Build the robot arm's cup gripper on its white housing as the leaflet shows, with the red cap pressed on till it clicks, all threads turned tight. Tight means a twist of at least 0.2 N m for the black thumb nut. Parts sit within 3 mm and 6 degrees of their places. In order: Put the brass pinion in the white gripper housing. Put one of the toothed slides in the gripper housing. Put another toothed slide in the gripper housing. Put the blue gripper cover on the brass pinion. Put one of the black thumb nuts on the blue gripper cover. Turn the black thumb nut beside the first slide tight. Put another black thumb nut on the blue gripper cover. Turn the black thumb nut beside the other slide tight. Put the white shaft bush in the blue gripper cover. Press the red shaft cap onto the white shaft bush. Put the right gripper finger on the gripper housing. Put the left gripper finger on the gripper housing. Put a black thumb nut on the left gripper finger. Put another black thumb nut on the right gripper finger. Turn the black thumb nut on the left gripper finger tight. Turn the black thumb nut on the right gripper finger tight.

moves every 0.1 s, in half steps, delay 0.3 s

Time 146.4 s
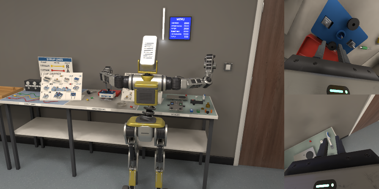C517 R670608792530572563590500457024e635613704 L413664818500600500407500464036e415611746

L500500500500390500500
L500500500500390500500
L500502500500390500500
L500500500500390500500
L500500500500392500500
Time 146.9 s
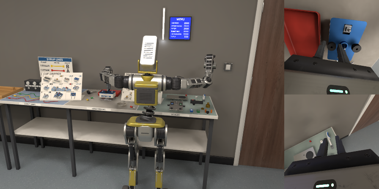C517 R670608792530572563590500457024e635613704 L413664818500600500481500402036e416612746

L500500500500392500500
L500500500500390500500
L500500500500390500500
L500500500500390500500
L500500500500390500500
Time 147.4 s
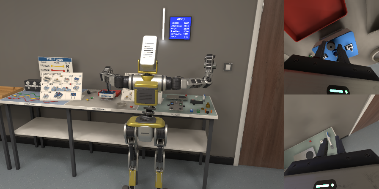C517 R670608792530572563590500457024e635613704 L413664818500600500573500432036e416612746

L500500500500390500500
L500500500500390500500
L500500500500390500500
L500500500500390500500
L500500500500392500500
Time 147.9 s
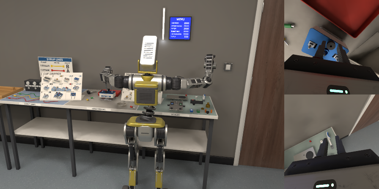C517 R670608792530572563590500457024e635613704 L413664818500600500596500528036e416612746

L500500500500392500500
L500500500500390500500
L500500500500390500500
L500500500500390500500
L500500500500390500500e499492503
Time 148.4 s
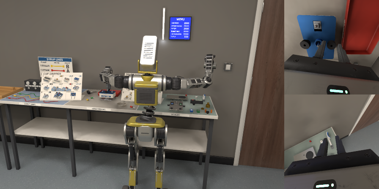C517 R670608792530572563590500457024e635613704 L413664818500600500527500596036e416613746

L500500500500390500500
L500500500500390500500
L500500500499398498500
L500500500499436498500
L500500500500476500500
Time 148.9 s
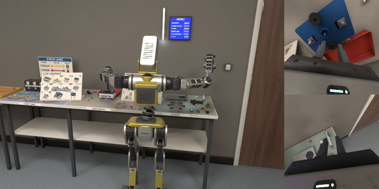C517 R670608792530572563590500457024e635613704 L413664818500600500432499573036e415612746

hold
L500500500500500500464
hold
L504500498
hold
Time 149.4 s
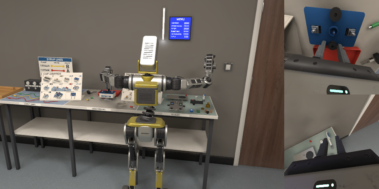C517 R670608792530572563590500457024e635613704 L413664818500600500405500532036e416612746

hold
hold
L504500498499548498500
L504500498499592498500
L504500498500610500500
L504500498500612500500
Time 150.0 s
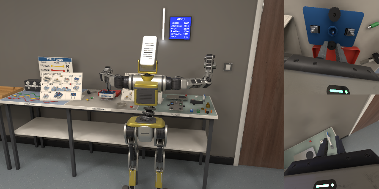C517 R670608792530572563590500457024e635613704 L412664818499600500405499531026e416612746

L504500498499612498500
L504500498500612500500
L504500498500612500500
L504500498498612501500
L503500501498612501500
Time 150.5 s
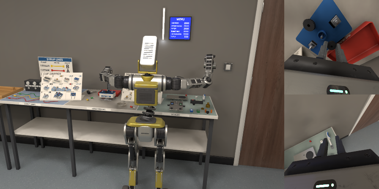C517 R670608792530572563590500457024e635613704 L412664818500600501469500595026e415612746

L503500501500612500500
L503500501500612500500
L503500501498612501500
L503500501500612500500
L504500500500612500500
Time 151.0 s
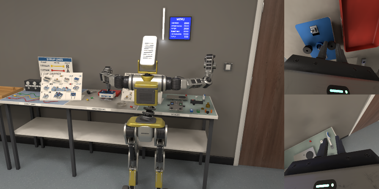C517 R670608792530572563590500457024e635613704 L412664818500600500565500576026e415612746

L504500500500610500500
L504500500500610500500
L504500500500612500500
L504500500500612500500
L505500502500612500500
